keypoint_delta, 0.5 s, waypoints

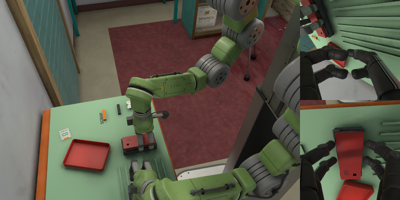R -37 786 534, 0 100 0, 20 0 -98, 55, tips 19 -35 147, 18 36 147, -18 36 147, -18 -36 146. L -58 747 354, -33 77 55, -3 58 -82, 0, tips 0 0 147, 18 -11 108, -18 -11 109, -18 11 109. Base. Camera 1664, -1 73 68, 100 2 0

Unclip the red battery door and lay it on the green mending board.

R500500500505500476495500524t500513498i500484497m500484497r500516497 L500500500t501500501i500500500m500500500r500500500 B500500500
